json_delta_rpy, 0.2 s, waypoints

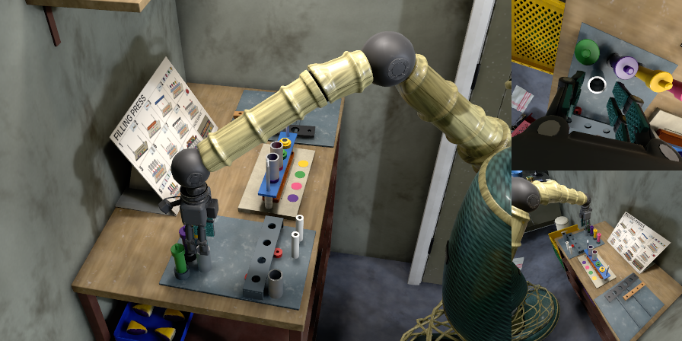R 795 152 117, 0 0 -100, 8 -100 0, 50. Camera 405 997 1140, 21 -72 -66, -97 -25 -3

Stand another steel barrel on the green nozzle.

{"arm": {"position": {"x": -0.6, "y": -0.8, "z": -18.2}}}
